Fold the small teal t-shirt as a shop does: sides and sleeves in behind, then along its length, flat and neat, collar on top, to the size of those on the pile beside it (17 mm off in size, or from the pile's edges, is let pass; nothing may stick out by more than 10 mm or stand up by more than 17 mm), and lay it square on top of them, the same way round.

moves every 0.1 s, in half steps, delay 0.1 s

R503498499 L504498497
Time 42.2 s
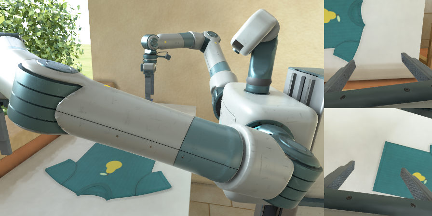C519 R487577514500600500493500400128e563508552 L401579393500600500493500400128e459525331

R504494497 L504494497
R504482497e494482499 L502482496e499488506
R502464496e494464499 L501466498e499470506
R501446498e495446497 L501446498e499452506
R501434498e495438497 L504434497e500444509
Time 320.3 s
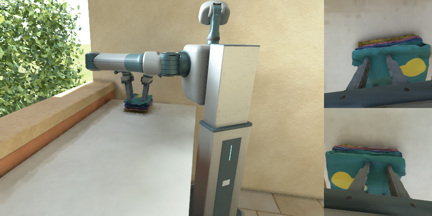C519 R470616631484599502480499402046e560541660 L445615635516599497520500598045e408539557

R504474497 L503474499
R504462497 L503464499
R505450498 L503454499
R505438498 L503442499
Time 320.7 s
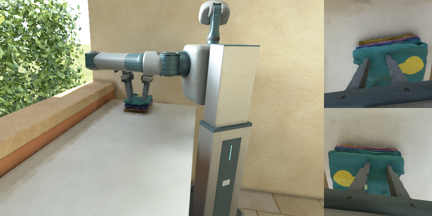C519 R470612631484599502480499402046e560539661 L445612635516599497520499598045e408537557

R505430498e499476502 L504432497e501468503
R505424498e502460501 L503426499e503462504
R505426498 L503426499
R504430500 L503430499
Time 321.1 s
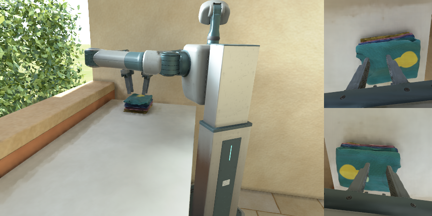C519 R471602631484599502480499402046e561533661 L445602635515599497520499598045e408532556

R504436497 L503434499
R503446499 L503446499
R504458497 L503460499
R503474499 L504476497
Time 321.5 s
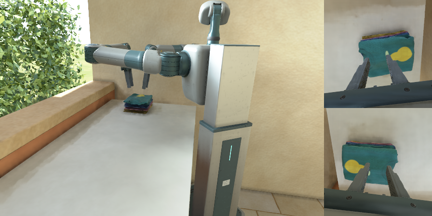C519 R471591631484599502480499402046e561526661 L445591635515599498520499598045e408528556

hold
hold
hold
hold
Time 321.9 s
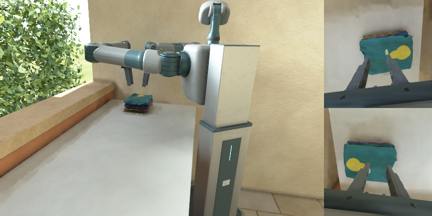C519 R471588631485599502480499402046e561524661 L445589635516599497520500598045e408527556

R511498488500500500540 L508496489500500500540
R520496474500500500540 L515496476500500500540
R530496459500500500540 L523494460500500500540
R535494450500500500514 L528494451500500500514
R540494444 L531494444
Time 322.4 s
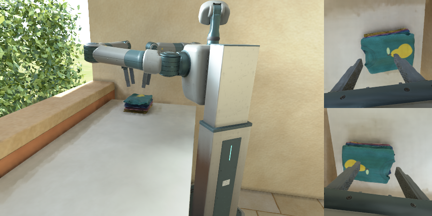C519 R473588628485599502480499402098e562524661 L447588632516599497520500598097e408527554

R543494439 L536494440
R545494435 L538494436500500500500e490496459
R547494432 L540492433
R550492429 L540492431
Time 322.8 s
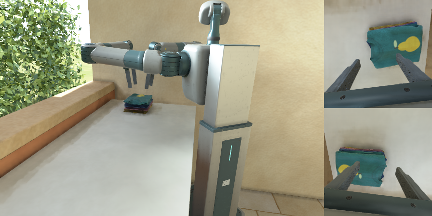C519 R479588619484599502480499402100e563523662 L452588623515599498520499598099e406527548

R550492429 L540494431
R549494431 L540494433
R546494434 L539494434
R544496437 L535494437
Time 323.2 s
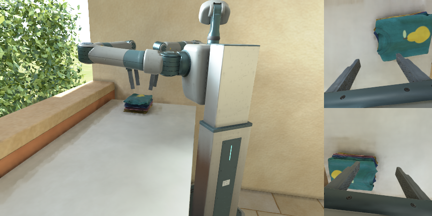C519 R487587607484599502480499402100e562521661 L458587612515599498520499598099e405526541

R542494441 L533494441
R537496447 L529494449
R532496456 L527494457
R522496471 L519496472
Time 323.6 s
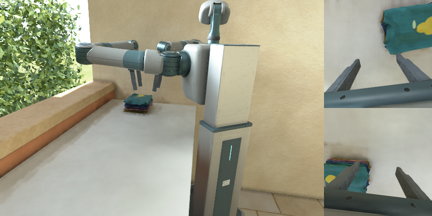C519 R493586598484599502480499402100e560519660 L463586602515599498520499598099e404527535

hold
hold
hold
hold
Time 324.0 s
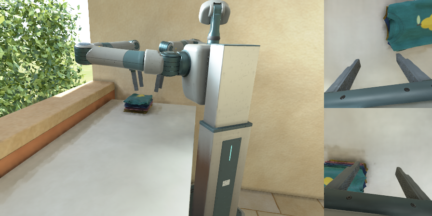C519 R496586594485599502480499402100e559519659 L465586599516599498520499598099e404527534

hold
hold
hold
hold
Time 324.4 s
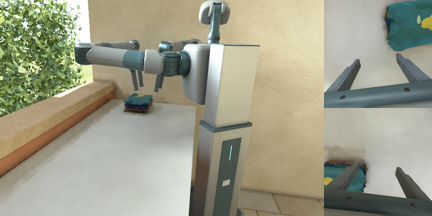C519 R496586594485599502480499402100e559519659 L465586599516599497520499598099e404527534

hold
hold
hold
hold
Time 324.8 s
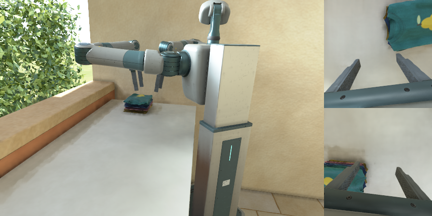C519 R495586594485599502480499402100e559519659 L465586599516599497520499598099e404527534

done
